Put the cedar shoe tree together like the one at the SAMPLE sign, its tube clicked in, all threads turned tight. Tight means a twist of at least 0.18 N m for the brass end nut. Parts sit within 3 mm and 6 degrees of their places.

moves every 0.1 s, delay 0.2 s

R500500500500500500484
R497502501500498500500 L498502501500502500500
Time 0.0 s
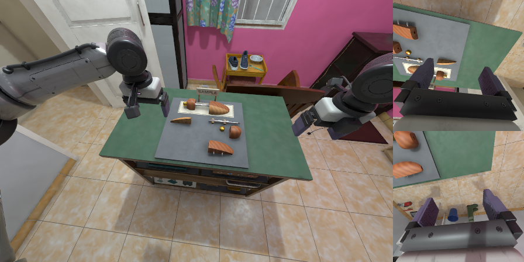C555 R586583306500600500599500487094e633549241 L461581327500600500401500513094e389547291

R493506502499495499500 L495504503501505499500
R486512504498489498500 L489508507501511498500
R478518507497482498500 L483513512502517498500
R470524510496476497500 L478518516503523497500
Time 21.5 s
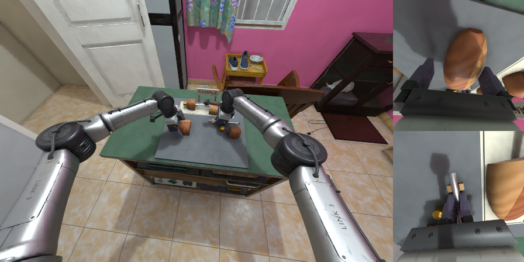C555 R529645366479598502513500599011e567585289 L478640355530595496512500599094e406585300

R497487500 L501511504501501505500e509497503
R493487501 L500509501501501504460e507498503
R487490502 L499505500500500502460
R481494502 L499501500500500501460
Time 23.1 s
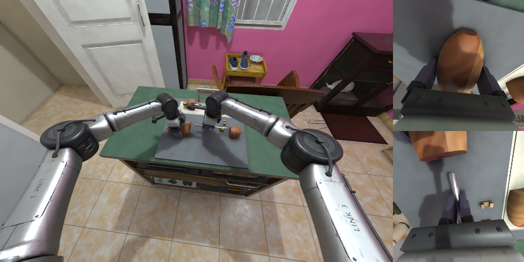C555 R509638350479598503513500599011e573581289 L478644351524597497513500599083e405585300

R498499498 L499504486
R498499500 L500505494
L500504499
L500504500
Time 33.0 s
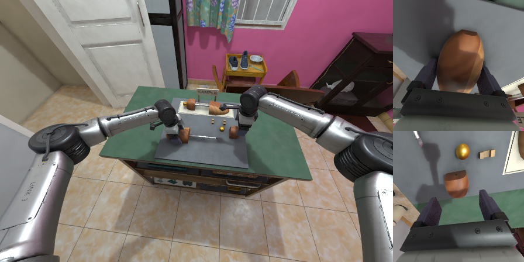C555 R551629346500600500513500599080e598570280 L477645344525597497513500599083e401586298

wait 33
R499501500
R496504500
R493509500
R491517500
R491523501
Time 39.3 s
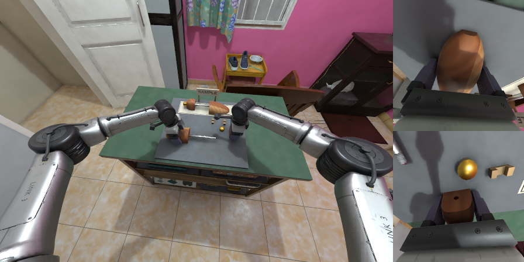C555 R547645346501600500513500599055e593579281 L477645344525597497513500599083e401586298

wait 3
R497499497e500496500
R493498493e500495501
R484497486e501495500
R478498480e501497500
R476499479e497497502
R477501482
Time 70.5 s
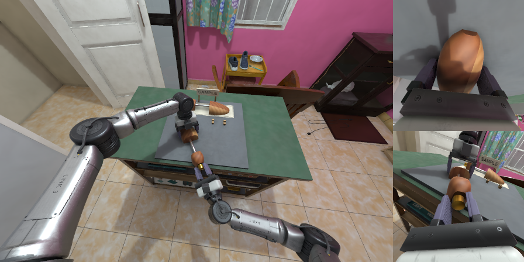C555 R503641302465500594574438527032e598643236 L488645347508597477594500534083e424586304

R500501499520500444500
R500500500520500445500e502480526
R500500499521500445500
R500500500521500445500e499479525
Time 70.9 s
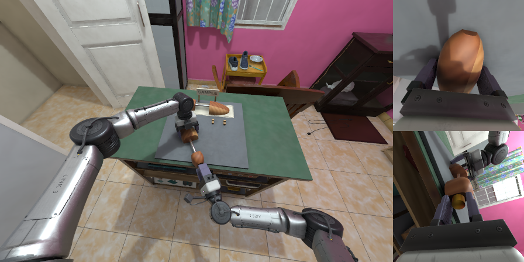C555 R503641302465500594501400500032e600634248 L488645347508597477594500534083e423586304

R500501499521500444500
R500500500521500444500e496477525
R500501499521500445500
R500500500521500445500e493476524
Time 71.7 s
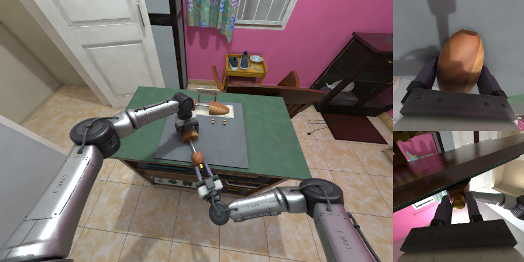C555 R503641302465499594408520466032e596614268 L488645347508597477594500534083e423586304

R500500499521500445468
R501500500515500459500
R500500500506500481500
R500500499501500495500
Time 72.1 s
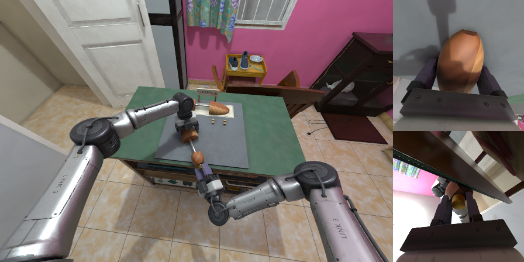C555 R503641302465499594449584482032e590604277 L488645347508597477594500534083e423586304

hold
hold
hold
R500501499494500515500e504507495
R500501499486500537500
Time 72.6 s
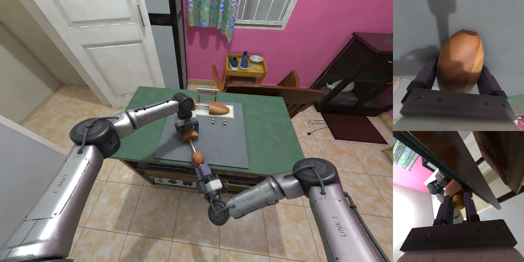C555 R503641302465500594453587482025e589603277 L488645347508597477594500534083e423586304

R500500499481500551500e516526479
R500500499479500555500
R500500499479500556500e513526477
R500501499479500556500
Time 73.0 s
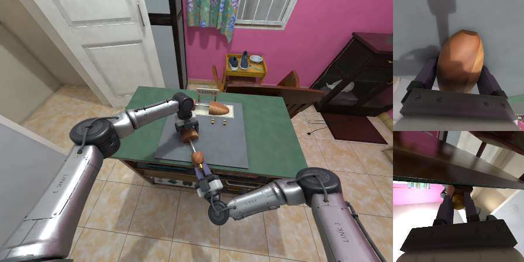C555 R503641302465500594411533467025e595613270 L488645347508597477594500534083e423586304

R500500499479500555500e509524477
R500500499479500555500
R500500499479500556500e506522477
R500500499479500556500
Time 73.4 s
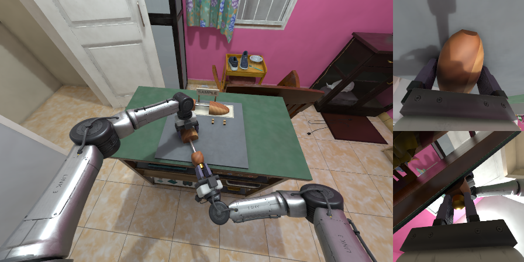C555 R503641302465500594420447471025e599624259 L488645347508597477594500534083e423586304

R500500499479500555500e503521476
R500500499479500555500
R500500499479500555500e500520476
R500500499479500556500
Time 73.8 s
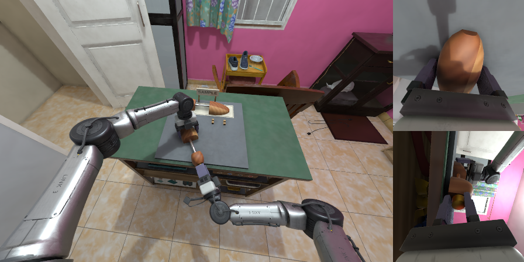C555 R503641302466500594488401496025e599633249 L488645347508597477594500534083e423586304

R500500499479500556500e497519476
R500500499479500555500
R500500499479500555500e494518475
R500500499479500556500
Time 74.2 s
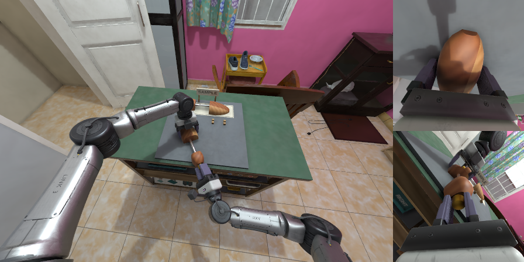C555 R503641302466500594565428524025e598642238 L488645347508597477594500534083e423586304

R500500499479500556500e491518472
R500500499479500555500
R500500499479500555500e486518470
R500500499479500556500
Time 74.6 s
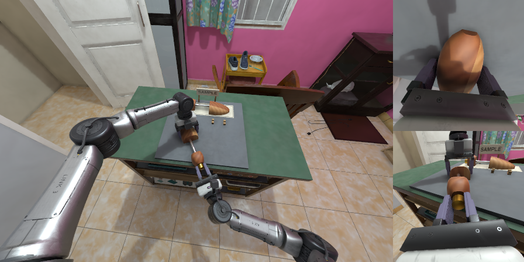C555 R503641302465500594593508534025e593650226 L488645347508597477594500534083e423586304

R500500499479500556500e480518468
R500500499479500555500
R500500499485500541500
R500500499493500519500e491505488
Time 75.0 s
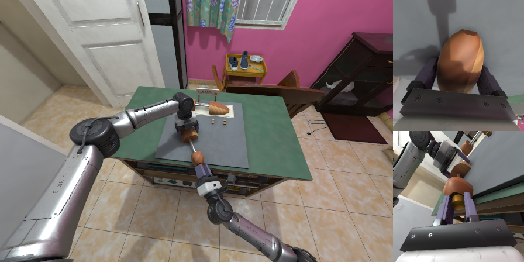C555 R503641302465500594553583519025e585657212 L488645347508597477594500534083e423586304

hold
hold
hold
hold
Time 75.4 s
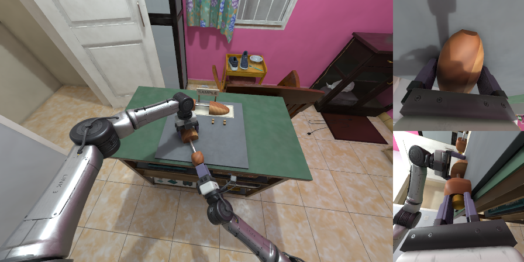C555 R503641302465500594538591514025e582658210 L488645347508597477594500534083e423586304

hold
R500500499500500500510
R500500499500500500507
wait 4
R501501499501500498500
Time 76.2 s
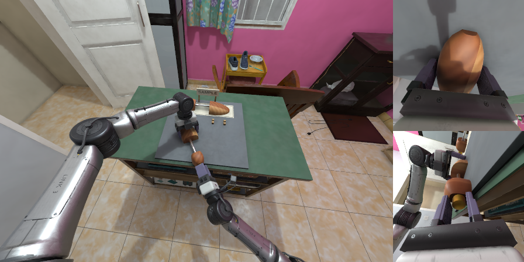C555 R503641302465500594538591514032e582658210 L488645347508597477594500534083e423586304

R500501499507500481500
R500500499515500460500e520488526
R501499500520500448500
R501500500521500445500e523481535
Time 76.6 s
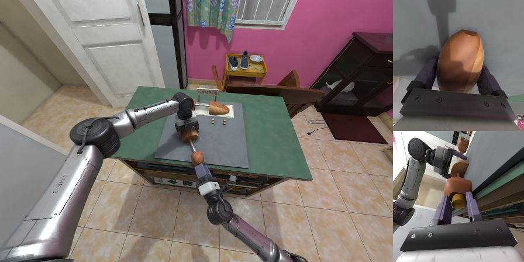C555 R503641302465500594562575523032e586656214 L488645347508597477594500534083e424586304

R500501499521500445500
R500500500521500444500e516481532
R500500499521500444500
R500500499521500445500e510480529
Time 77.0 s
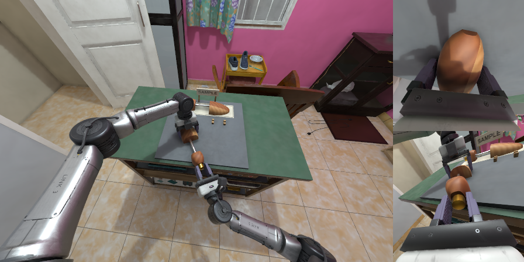C555 R503641302465500594594495535032e595648228 L488645347508597477594500534083e423586304

R500501499520500445500
R500500500521500444500e507480528
R500500499521500445500
R500500500521500445500e503480526
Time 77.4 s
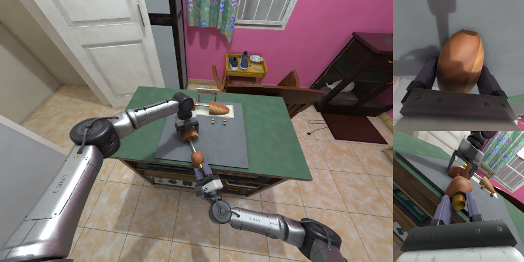C555 R503641302465500594555419520032e599640240 L488645347508597477594500534083e423586304

R500501499520500445500
R500500500521500445500e500479525
R500501499521500445500
R500500500521500445500e497478525
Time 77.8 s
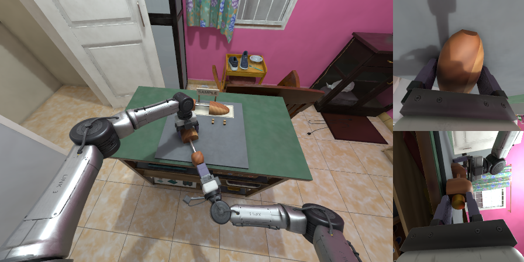C555 R503641302465500594476403491032e600631251 L488645347508597477594500534083e423586304

R500501499521500444500
R500500500521501444500e494476525
R500500499521501445500
R500500500521500445500e491475524
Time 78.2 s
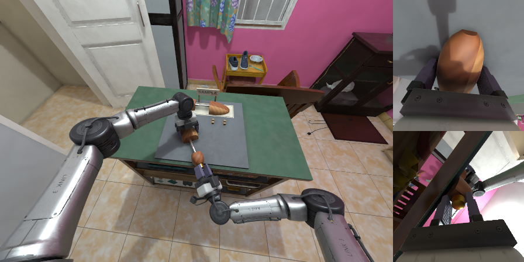C555 R503641302465500594414459468032e598622261 L488645347508597477594500534083e423586304

R501501500520500445500
R501500500520500445500e487472524
R500500499521500444500
R500500500521500446468
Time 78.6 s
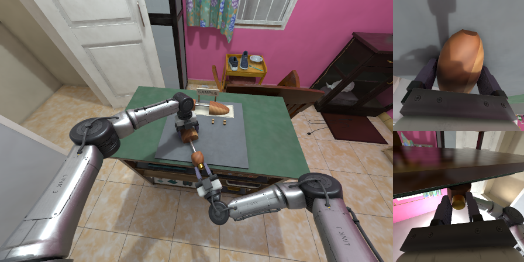C555 R503641302465500594416545469032e594610272 L488645347508597477594500534083e423586304

R500500499514500463500e486481515
R500500499505500485500
hold
hold
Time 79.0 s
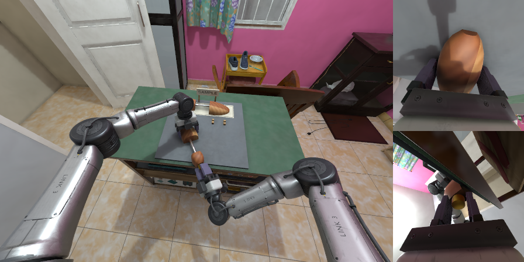C555 R503641302465500594453587483026e589602278 L488645347508597477594500534083e423586304

hold
R500500499499500502500
R500500499492500519500e514520484
R500500499484500540500
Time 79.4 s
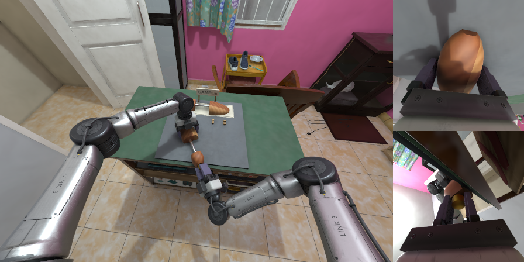C555 R503641302465500594452586482025e589603278 L488645347508597477594500534083e423586304

R501501499480500552500
R500501499479500556500
R500500499479500556500e511526477
R500500499479500555500
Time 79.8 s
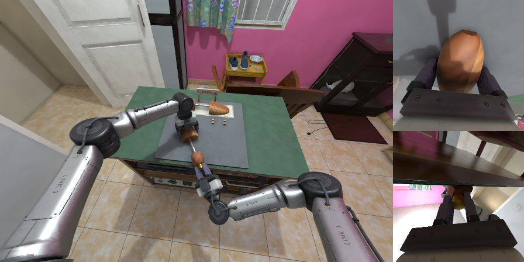C555 R503641302465500594410528467025e596616267 L488645347508597477594500534083e423586304

R500500499479500555500e506523477
R500500499479500556500
R500500499479500556500e503522476
R500500499479500555500
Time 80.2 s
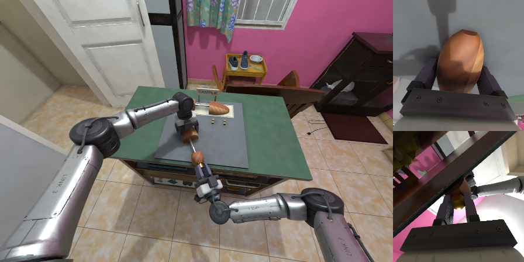C555 R503641302465500594423443471025e599626257 L488645347508597477594500534083e423586304

R500500499479500555500e501520477
R500500499479500556500
R500500499479500555500e498520476
R500500499479500555500
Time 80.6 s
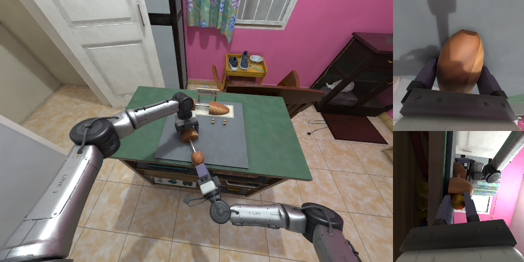C555 R503641302465500594493400497025e599635246 L488645347508597477594500534083e423586304

R500500499479500555500e495519475
R500500499479500556500
R500500499478500556500e492518473
R500500499479500555500
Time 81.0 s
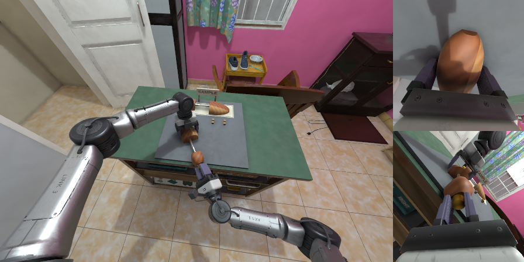C555 R503641302465500594568431525025e597644235 L488645347508597477594500534083e423586304

R500500499479500555500e488518472
R500500499479500555500
R500500499479499556500e483517469
R500500499479500556500
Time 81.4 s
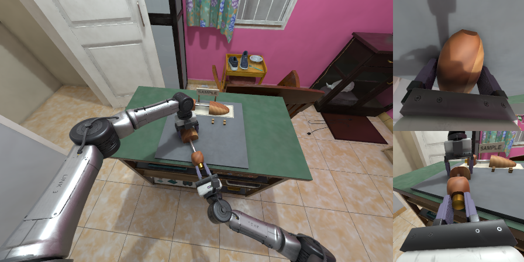C555 R503641302465500594593513534025e591652222 L488645347508597478594500534083e423586304

R500500499479500555500e476516467
R500500499480500554500
R500500499486500537500
R500500499
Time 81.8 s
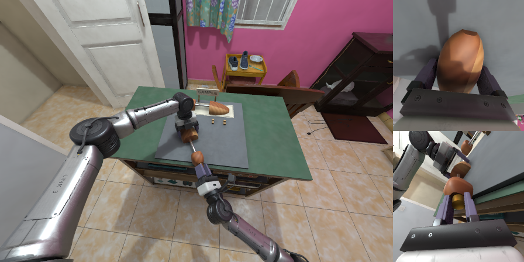C555 R503641302465500594550585518025e581659208 L488645347508597478594500534083e423586304

R501500499499500502500
hold
R500500499500500500500
hold
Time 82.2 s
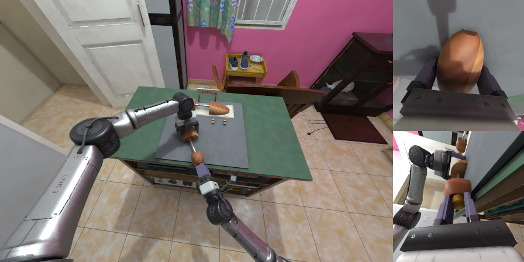C555 R503641302465500594538591514025e578660206 L488645347508597477594500534083e423586304

hold
R500500499500500500510
R500500499500500500507
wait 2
R501501499501500497500
R501501499508500479500e515494515
R500500500516500458500
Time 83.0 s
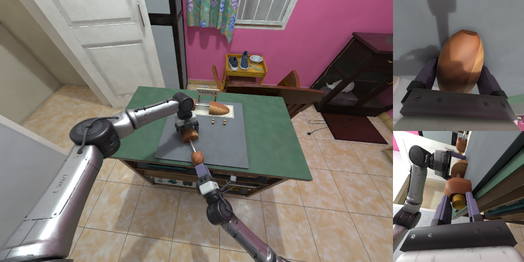C555 R503641302465500594538591514032e578660206 L488645347508597477594500534083e423586304

R501499501520500447500e528484535
R500500499521500444500
R500500499521500445500e522481534
R500500499521500445500
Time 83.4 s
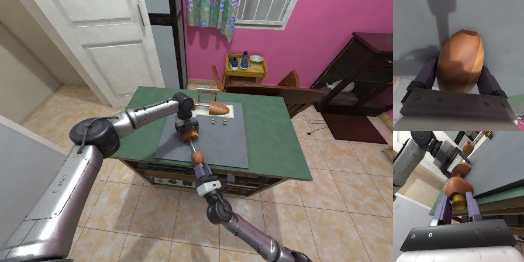C555 R503641302465500594583546531032e589654219 L488645347508597477594500534083e423586304

R501501500520500444500e515481531
R500501499520500445500
R500500500521500445500e510480530
R500500499521500444500
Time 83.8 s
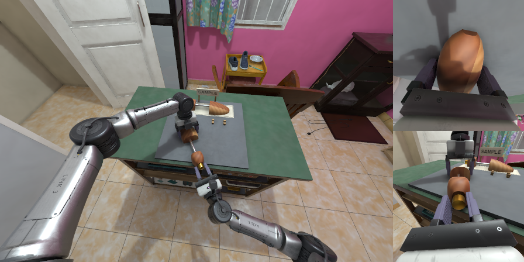C555 R503641302465500594586460532032e596646232 L488645347508597477594500534083e423586304

R500500500521500444500e507480527
R500501499521500445500
R500500500521500445500e503480526
R500500499520500445500
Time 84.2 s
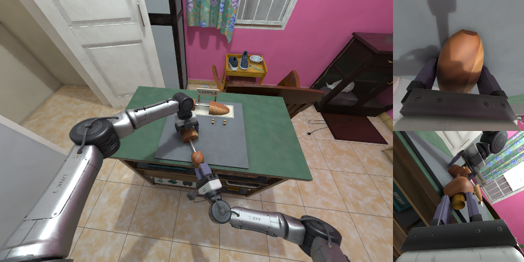C555 R503641302465500594525404509032e599637243 L488645347508597477594500534083e423586304

R500500500521500445500e500478526
R500501499521500445500
R500500500521500444500e497478525
R500501499520500444500
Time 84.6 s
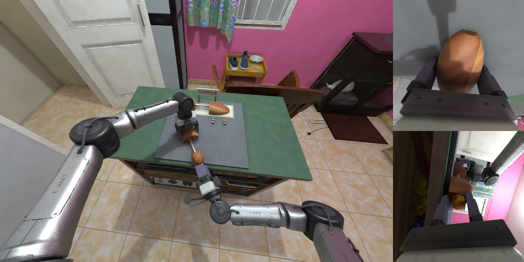C555 R503641302465499594446418479032e599628254 L488645347508597477594500534083e423586304

R500500500521500445500e494476524
R500500499521500445500
R501500500521500445500e490474524
R500500499521500445500
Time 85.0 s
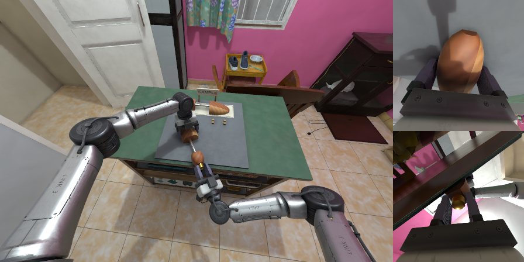C555 R503641302465500594407493465032e597618264 L488645347508597477594500534083e423586304

R500500500521500444500e486473524
R500500500520501447468
R501500500513501466500
R500500499504500487500
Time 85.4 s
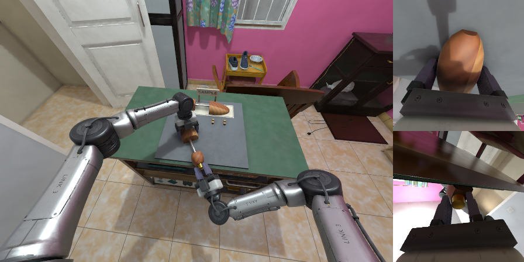C555 R503641302465500594436573476032e592607275 L488645347508597477594500534083e423586304

hold
R500500499500500500500
hold
R500500499499500503500
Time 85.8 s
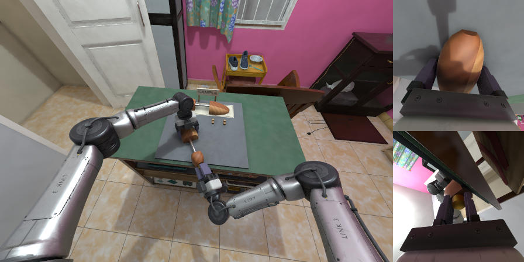C555 R503641302465500594453587483025e591606276 L488645347508597477594500534083e423586304

R500500499492500521500e506508493
R500500499484500542500
R500501499480500553500
R500501499479500555500e513526477
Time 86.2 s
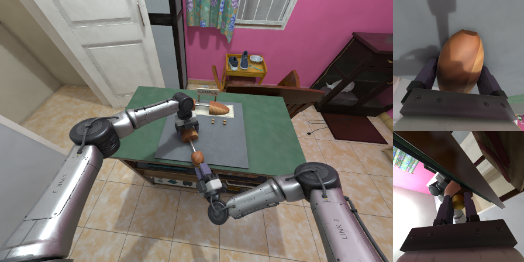C555 R503641302465500594436573476025e593610272 L488645347508597477594500534083e423586304

R500500499479500556500
R500500499479500555500e509524477
R500500499479500555500
R500500499479500556500e505522477
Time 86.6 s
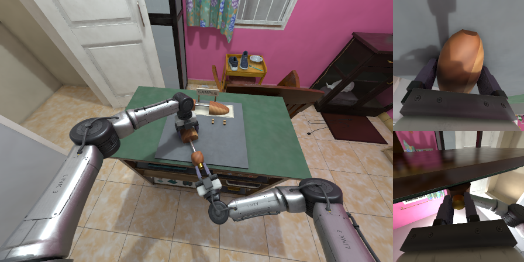C555 R503641302465500594406493465025e598621262 L488645347508597477594500534083e423586304

R500500499479500556500
R500500499479500555500e502521477
R500500499479500555500
R500500499479500556500e499520476
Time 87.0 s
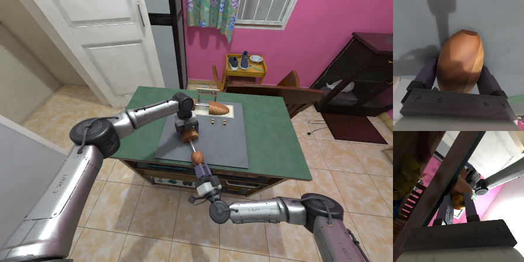C555 R503641302465500594446418480025e599631252 L488645347508597477594500534083e423586304

R500500499479500556500
R500500499479500555500
R500500499479500555500e495519475
R500500499479500556500
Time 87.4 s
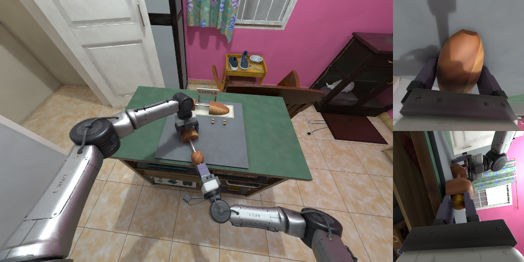C555 R503641302465500594526404509025e598640240 L488645347508597477594500534083e423586304

R501500499479500556500e492519474
R500500499479500555500
R500500499479500555500
R500500499479500555500e485517470
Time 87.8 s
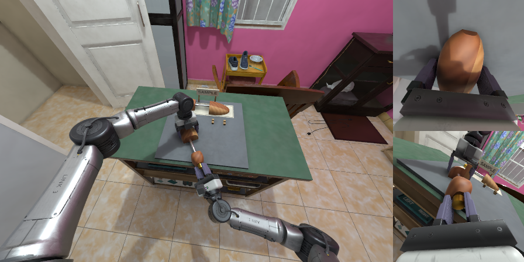C555 R503641303465500594586461532025e595648229 L488645347508597477594500534083e423586304

R500500499478500556500
R500500499478500555500e479517468
R500500499479500555500e476517467
R500501499480500553500
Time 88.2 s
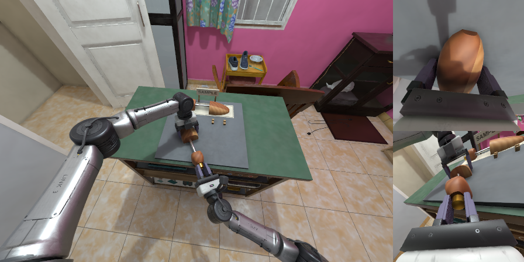C555 R503641303465500594583547531025e586656216 L488645347508597477594500534083e423586304

R500501499486500538500e480510477
R501500499493500519500
R501501499497500509500
R501501499497500506500
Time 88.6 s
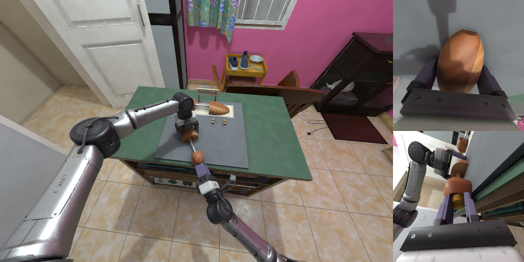C555 R503641303465500594537592514025e579660207 L488645347508597477594500535083e424586304

R500501499498500504500
hold
hold
hold
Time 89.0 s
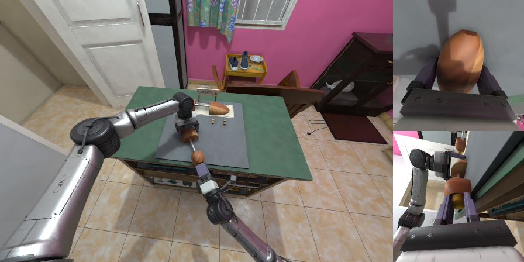C555 R503641303465500594531594512025e578660206 L488645347508597477594500535083e424586304

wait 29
R500501499500500501510
hold
hold
hold
